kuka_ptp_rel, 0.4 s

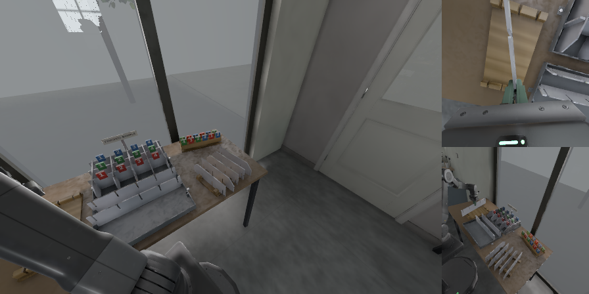R joints -26 40 75 0 64 20, 582 178 167, 1 1 -100, 9 -100 0, 4. Torso joints 448. Base. Head -49 38. Camera -111 -63 702, 52 -59 -62, -75 -66 0

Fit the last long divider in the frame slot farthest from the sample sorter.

PTP_REL {A1 5.26, A2 -7.85, A3 12.97, A4 0.10, A5 -4.74, A6 -23.82}
GRIP(0.4)
